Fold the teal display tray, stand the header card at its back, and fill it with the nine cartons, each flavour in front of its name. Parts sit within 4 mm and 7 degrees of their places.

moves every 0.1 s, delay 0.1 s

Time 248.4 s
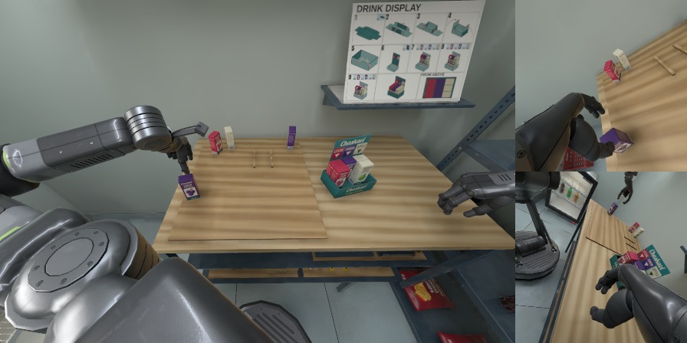C544 R633598316501600500406501533031t515524624i524570626m507570626r490540566l478539560e616556249 L440590357499600501523501403055t515488624i523419625m506418625r490459566l478461560e379547292 E535543

L491508493499494500500
hold
L500500498500499500500
L501499499
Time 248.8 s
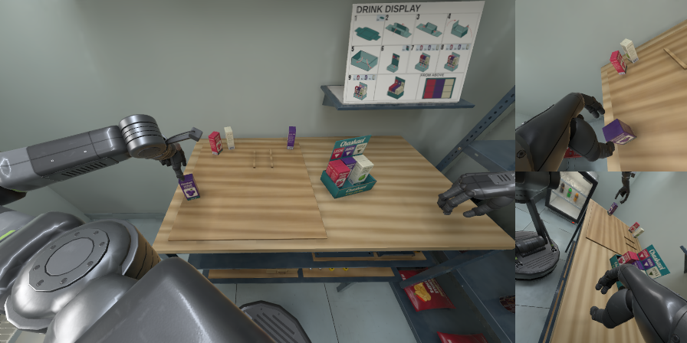C544 R633598316501600500406501533031t515524624i524570626m507570626r490540566l478539560e615556249 L435594354500600500531499405055t515488624i523419625m506418625r490459566l478461560e377547286 E535543

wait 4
L502499499
hold
hold
hold
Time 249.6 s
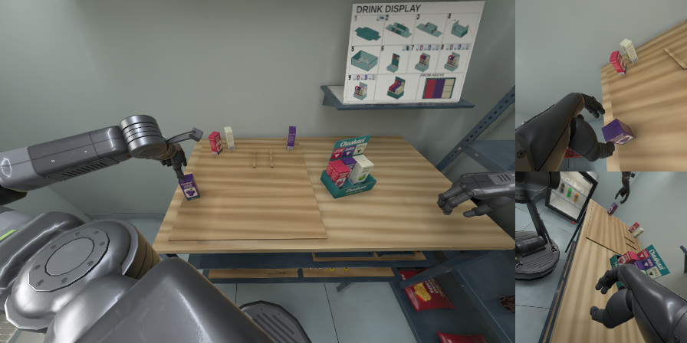C544 R633598316501600500406501533031t515524624i524570626m507570626r490540566l478539560e615556249 L436594354501600500531500405055t515488624i523419625m506418625r490459566l478461560e377547286 E535543

L501510499t500495500i500505500m500505500
L501520499
L501523499t500495500i500505500m500505500
L500518499t500496500i500505500m500505500
